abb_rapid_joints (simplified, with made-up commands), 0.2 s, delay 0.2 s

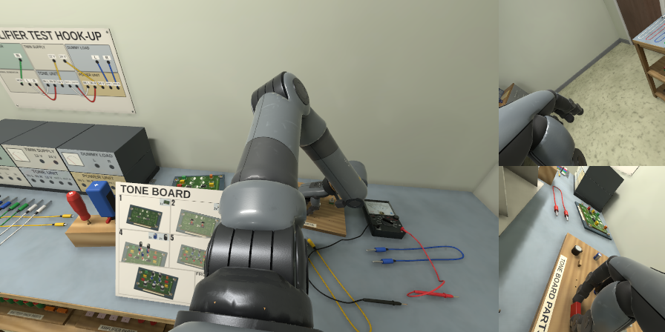R joints -8 111 -122 102 90 76 20, -64 -644 31, 5 -1 -100, 92 -39 4, 3, tips 16 32 123, 25 60 125, 6 43 70, -13 41 62. L joints 55 74 -22 121 72 -96 51, 556 242 384, 0 0 -100, -100 0 0, 96, tips 17 13 122, 29 -106 123, 6 -107 125, -18 -107 121. Torso joints 686. Base. Head -83 35. Camera 61 -87 608, 10 -81 -58, -99 -12 0
T_ROB_R: MoveAbsJ [-7.7,111.4,-122.3,102.2,90.0,75.9,20.1], v10, fine, tool0;
T_ROB_R: g_MoveTo 3.0;
T_ROB_R: Set_thumb [15.6,32.2,123.0];
T_ROB_R: Set_index [24.7,60.0,124.5];
T_ROB_R: Set_middle [5.6,43.4,70.5];
T_ROB_R: Set_ring [-13.2,40.7,62.2];
T_ROB_L: MoveAbsJ [55.1,74.0,-21.7,121.2,72.2,-95.7,51.3], v10, fine, tool0;
T_ROB_L: g_MoveTo 96.0;
T_ROB_L: Set_thumb [16.9,12.7,121.9];
T_ROB_L: Set_index [29.1,-106.0,123.5];
T_ROB_L: Set_middle [5.6,-106.9,124.6];
T_ROB_L: Set_ring [-18.0,-107.0,121.0];
Set_torso [686.5];
Set_base [0.0,0.0,0.0];
Set_head [-83.1,35.5];

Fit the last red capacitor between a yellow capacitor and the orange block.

T_ROB_R: MoveAbsJ [-7.8,111.7,-122.3,102.4,89.9,76.0,20.1], v10, fine, tool0;
T_ROB_R: g_MoveTo 0.0;
T_ROB_R: Set_thumb [18.4,45.0,119.7];
T_ROB_R: Set_index [23.7,47.8,120.0];
T_ROB_R: Set_middle [5.6,43.4,67.1];
T_ROB_R: Set_ring [-13.2,40.6,59.0];
T_ROB_L: MoveAbsJ [55.2,73.9,-21.8,121.2,72.1,-95.7,51.3], v10, fine, tool0;
Set_head [-82.9,35.5];
